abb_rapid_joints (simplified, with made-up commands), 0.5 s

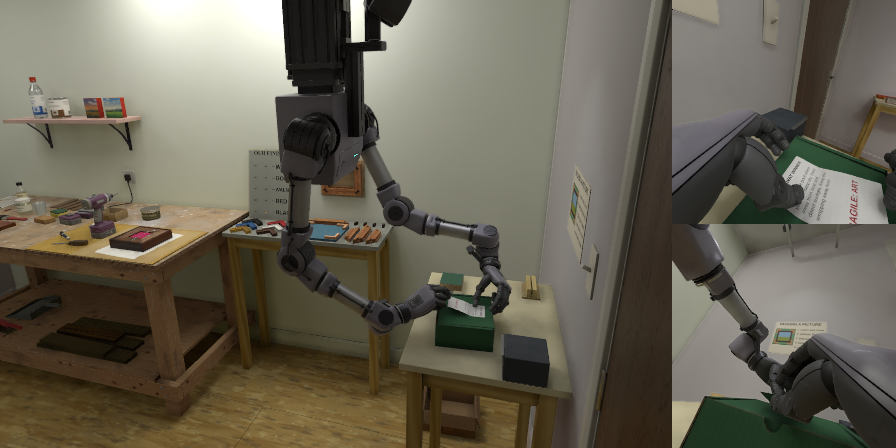R joints -15 -3 78 132 -54 -122, 379 -6 108, 62 69 -37, 47 5 88, 14, tips 15 33 124, 22 62 126, 5 62 125, -11 40 66, -27 38 59. L joints 22 -6 61 56 -73 -37, 505 4 94, -34 -61 -72, -78 61 -15, 51, tips 16 -14 125, 24 -80 125, 5 -80 125, -11 -40 66, -27 -38 60. Torso joints 748. Base. Camera 521 -1343 811, -33 89 -32, 94 33 -4
T_ROB_R: MoveAbsJ [-15.4,-2.9,77.9,132.0,-54.0,-122.3], v10, fine, tool0;
T_ROB_R: g_MoveTo 14.4;
T_ROB_R: Set_thumb [15.5,32.5,124.3];
T_ROB_R: Set_index [21.8,61.8,125.7];
T_ROB_R: Set_middle [5.0,61.9,125.4];
T_ROB_R: Set_ring [-11.3,40.3,66.0];
T_ROB_R: Set_little [-27.1,37.8,59.2];
T_ROB_L: MoveAbsJ [22.2,-6.5,61.5,55.7,-72.7,-36.6], v10, fine, tool0;
T_ROB_L: g_MoveTo 51.1;
T_ROB_L: Set_thumb [16.0,-14.3,124.5];
T_ROB_L: Set_index [23.5,-80.3,125.0];
T_ROB_L: Set_middle [5.0,-80.5,125.4];
T_ROB_L: Set_ring [-11.3,-40.1,66.0];
T_ROB_L: Set_little [-27.1,-37.8,59.8];
Set_torso [748.3];
Set_base [0.0,0.0,0.0];

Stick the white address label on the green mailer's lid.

T_ROB_R: MoveAbsJ [-18.5,-3.5,92.3,117.2,-49.1,-112.4], v150, fine, tool0;
T_ROB_R: g_MoveTo 14.3;
T_ROB_R: Set_thumb [15.7,32.4,124.3];
T_ROB_R: Set_index [22.1,61.8,125.7];
T_ROB_R: Set_middle [5.0,62.3,124.7];
T_ROB_R: Set_ring [-11.4,40.3,66.1];
T_ROB_R: Set_little [-27.3,37.7,58.8];
T_ROB_L: MoveAbsJ [21.1,-6.5,64.8,55.5,-73.7,-35.7], v30, fine, tool0;
T_ROB_L: g_MoveTo 53.1;
T_ROB_L: Set_thumb [1.2,-12.2,123.5];
T_ROB_L: Set_index [24.0,-80.3,125.0];
T_ROB_L: Set_middle [5.0,-80.3,125.3];
T_ROB_L: Set_ring [-11.5,-39.9,65.7];
T_ROB_L: Set_little [-27.2,-38.0,59.1];
Set_base [-0.1,0.0,0.0];
